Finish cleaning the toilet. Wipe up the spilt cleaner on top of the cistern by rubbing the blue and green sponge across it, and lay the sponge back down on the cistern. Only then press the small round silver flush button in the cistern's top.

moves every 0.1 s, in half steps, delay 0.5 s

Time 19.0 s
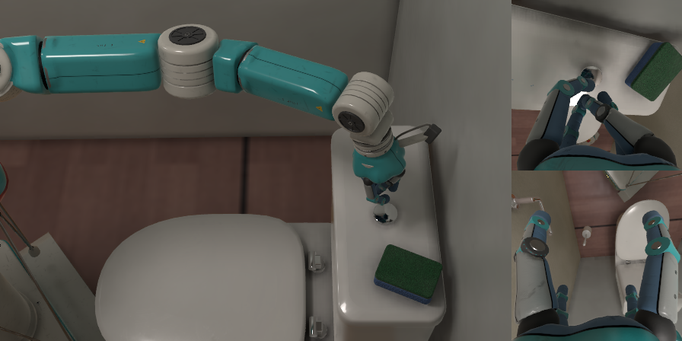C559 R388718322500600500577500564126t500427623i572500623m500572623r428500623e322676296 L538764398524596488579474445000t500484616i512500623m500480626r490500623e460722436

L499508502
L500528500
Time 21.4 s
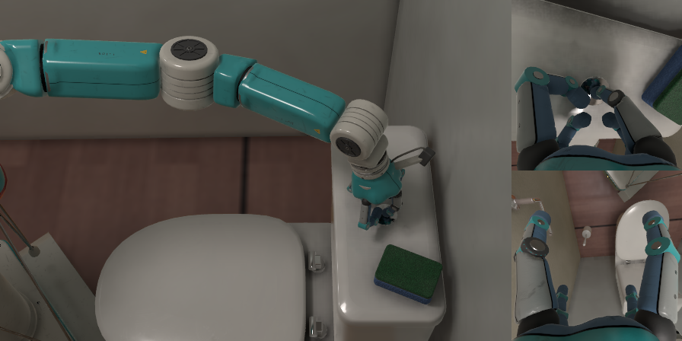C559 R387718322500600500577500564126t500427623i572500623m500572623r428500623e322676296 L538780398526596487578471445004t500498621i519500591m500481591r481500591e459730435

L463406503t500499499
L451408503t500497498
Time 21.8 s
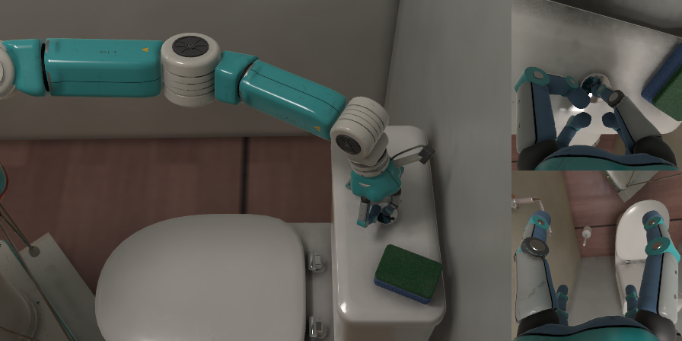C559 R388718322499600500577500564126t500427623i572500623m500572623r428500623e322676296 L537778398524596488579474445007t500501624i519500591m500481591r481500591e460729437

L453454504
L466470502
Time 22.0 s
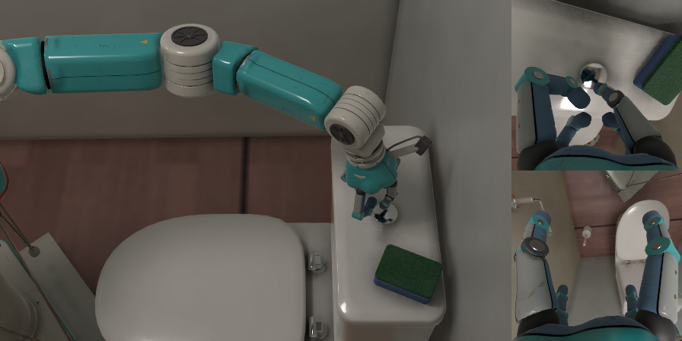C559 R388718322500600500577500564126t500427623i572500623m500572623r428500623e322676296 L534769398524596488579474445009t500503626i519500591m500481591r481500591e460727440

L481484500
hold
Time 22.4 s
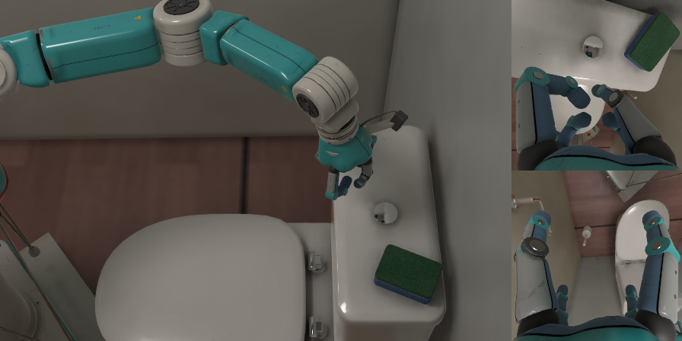C559 R388718322500600500577500564126t500427623i572500623m500572623r428500623e322676296 L524754398524596488579474445006t500501624i519500591m500481591r481500591e458720450

hold
Lt500512504i504500511m500496511r496500511
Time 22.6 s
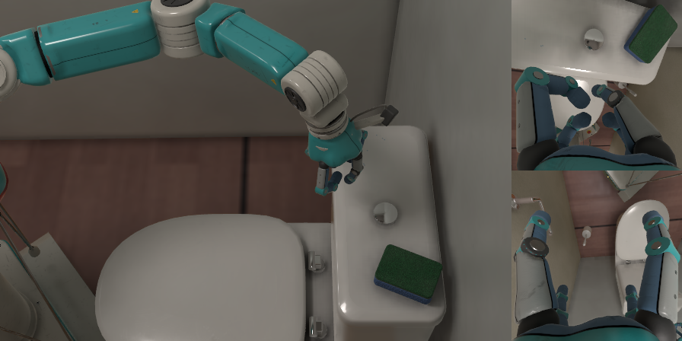C559 R388718322500600500577500564126t500427623i572500623m500572623r428500623e322676296 L521751398524596488579474445006t500501624i519500591m500481591r481500591e457719453

Lt500535507i519500527m500481527r480500527
Lt500559503i542500531m500458531r458500531
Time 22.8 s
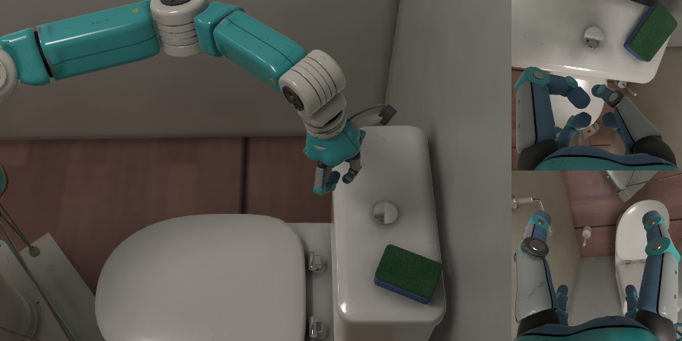C559 R388718322500600500577500564126t500427623i572500623m500572623r428500623e322676296 L520751398524596488579474445006t500501624i519500591m500481591r481500591e457718454

Lt500555498i549500521m500451521r451500521
Li537500507m500463507
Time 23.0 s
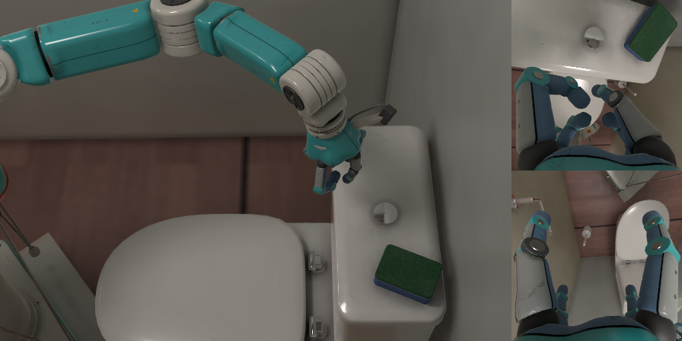C559 R388718322500600500577500564126t500427623i572500623m500572623r428500623e322676296 L520751398524596488579474445006t500501624i519500591m500481591r481500591e457718454

Lt500520494m500481499r481500499
Lt500510496
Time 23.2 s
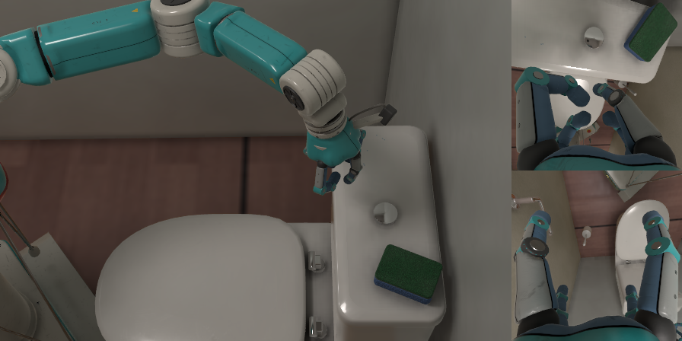C559 R388718322500600500577500564126t500427623i572500623m500572623r428500623e322676296 L520751398524596488579474445014t500506626i521500597m500479597r480500597e457718454

Li502500499
hold
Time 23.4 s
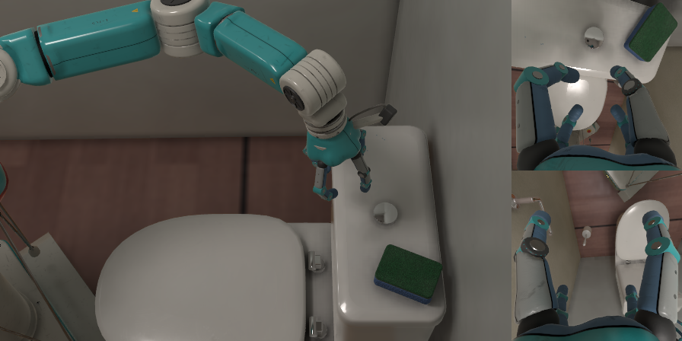C559 R388718322500600500577500564126t500427623i572500623m500572623r428500623e322676296 L520751398524596488579474445075t500543631i545500622m500455622r455500621e457718454

hold
hold
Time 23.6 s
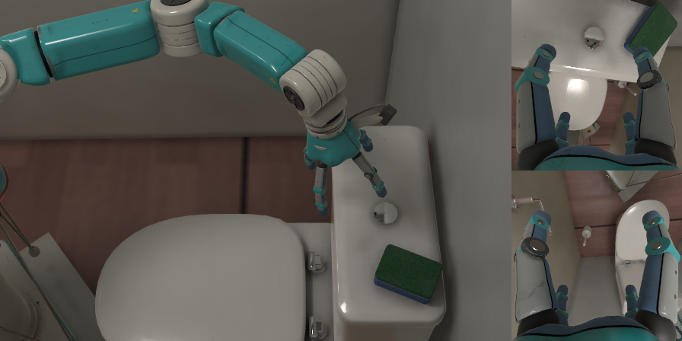C559 R388718322500600500577500564126t500427623i572500623m500572623r428500623e321676296 L520751398524596488579474445122t500565627i570500624m500430624r430500624e457718454

hold
hold
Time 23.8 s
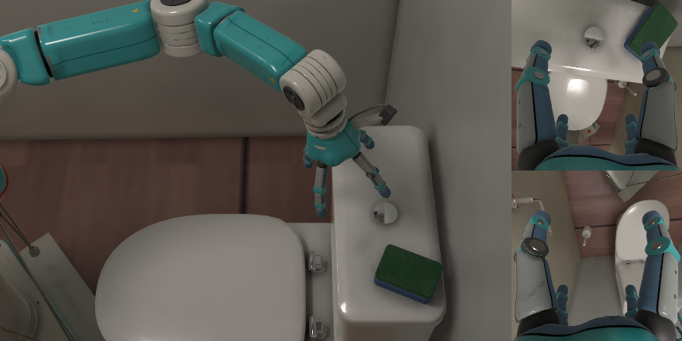C559 R388718322500600500577500564126t500427623i572500623m500572623r428500623e321676296 L520751398524596488579474445126t500572624i572500624m500427623r428500623e457718454

hold
hold
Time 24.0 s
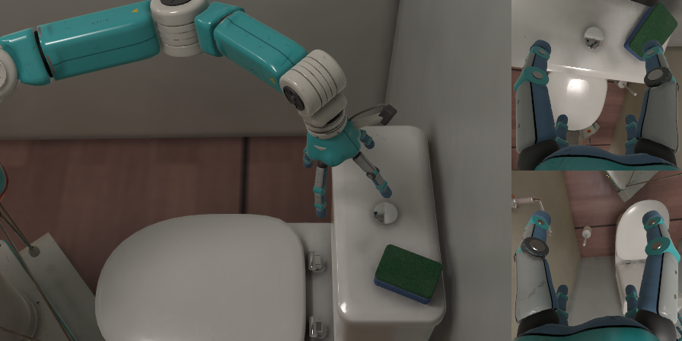C559 R388718322500600500577500564126t500427623i572500623m500572623r428500623e321676296 L520751398524596488579474445126t500573623i572500623m500427623r427500623e457718454

hold
hold
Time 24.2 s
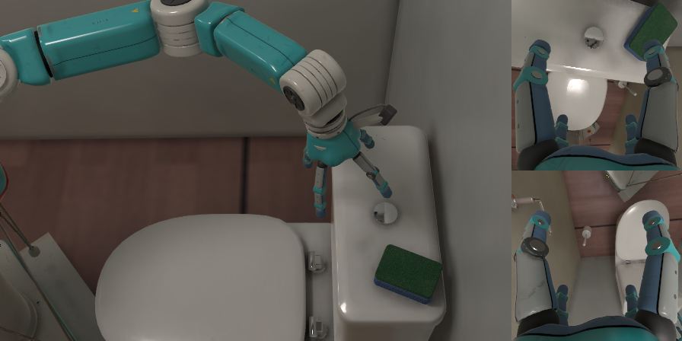C559 R388718322500600500577500564126t500427623i572500623m500572623r428500623e321676296 L520751398524596488579474445126t500573623i573500623m500427623r427500623e457718454

hold
hold
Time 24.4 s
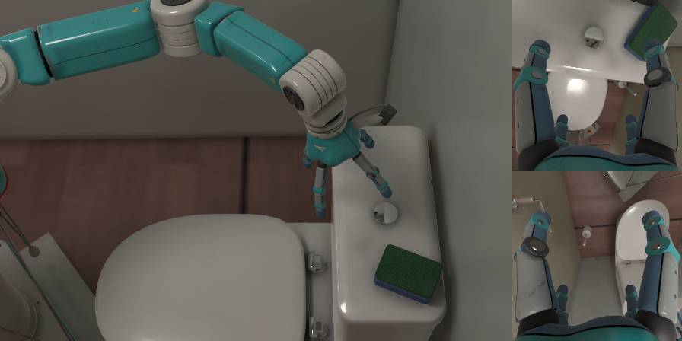C559 R388718322500600500577500564126t500427623i572500623m500572623r428500623e322676296 L520751398524596488579474445126t500573623i573500623m500427623r427500623e457718454

hold
hold
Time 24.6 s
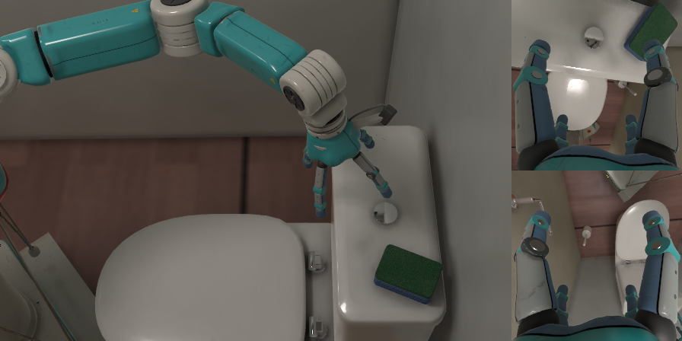C559 R388718322500600500577500564126t500427623i572500623m500572623r428500623e322676296 L520751398524596488579474445126t500573623i573500623m500427623r427500623e457718454

hold
hold
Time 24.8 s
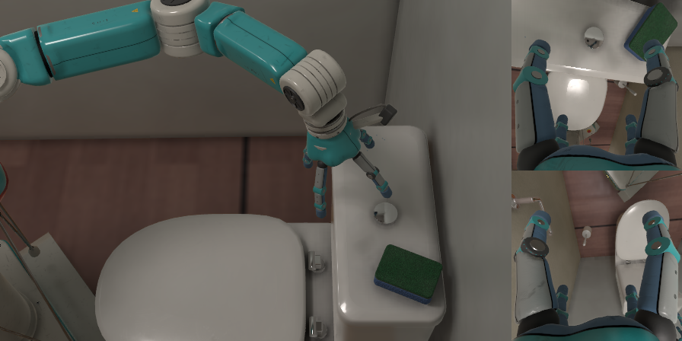C559 R388718322500600500577500564126t500427623i572500623m500572623r428500623e322676296 L520751398524596488579474445126t500573623i573500623m500427623r427500623e457718454

hold
hold
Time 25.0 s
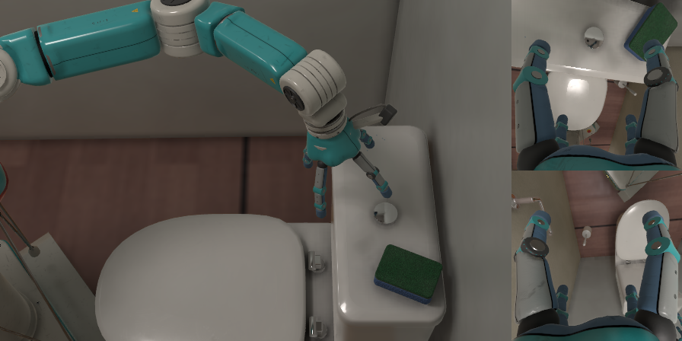C559 R388718322500600500577500564126t500427623i572500623m500572623r428500623e322676296 L520751398524596488579474445126t500573623i573500623m500427623r427500623e457718454

done
